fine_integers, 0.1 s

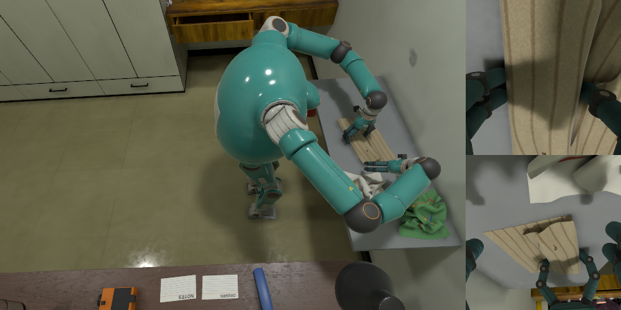R 447 -234 903, -1 53 -85, -100 0 1, 119, tips 0 -69 145, 12 68 147, -12 67 147. L 403 -52 848, 2 -1 -100, 97 23 1, 69, tips 0 44 146, 12 -42 147, -12 -42 146. Base. Camera -124 -741 1840, -3 53 -85, 100 -2 -5
44674,-23374,90259,-19081,19097,5526,11915,0,-6879,14517,1152,6755,14674,-1152,6737,14657,40325,-5172,84815,19329,24461,-2,6916,0,4392,14564,1152,-4239,14663,-1151,-4230,14645,0,0,0

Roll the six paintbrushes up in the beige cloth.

44672,-23378,90257,-19081,19098,5526,11884,0,-6869,14522,1152,6700,14669,-1152,6700,14645,40424,-5173,84815,19334,24459,-14,5408,0,3892,14564,1151,-3039,14663,-1152,-3030,14645,0,0,0
